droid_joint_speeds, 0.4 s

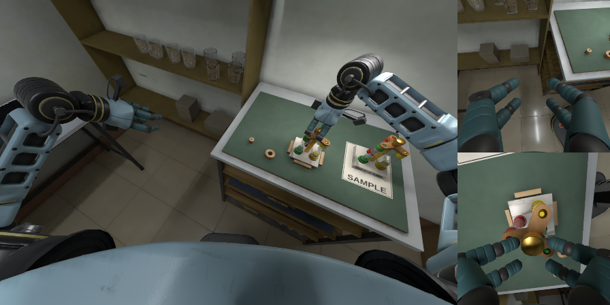R joints 67 55 -61 98 -101 100 72, 494 -274 133, 1 2 -100, -84 55 0, 34, tips 19 -25 109, 19 25 109, -19 24 109, -19 -25 109. L joints -2 60 16 133 -107 77 -87, 461 277 203, 58 -34 -75, -50 -86 0, 43, tips 19 29 131, 19 -30 131, -19 -29 131, -19 29 131. Torso joints 727. Base. Camera 123 5 554, 54 3 -84, 6 -100 0

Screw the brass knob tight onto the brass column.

[0.00, 0.14, -0.05, 0.20, 0.06, -0.05, -2.09, 0.70, 0.000, 0.000, 0.000, 0.000, 0.000, 0.000, 0.000, 0.000, 0.000, 0.000, 0.000, 0.000, 0.00, 0.00, 0.00, 0.00, 0.00, 0.00, 0.00, 0.62, 0.000, 0.000, 0.000, 0.000, 0.000, 0.000, 0.000, 0.000, 0.000, 0.000, 0.000, 0.000, 0.000, 0.000, 0.000, 0.000]
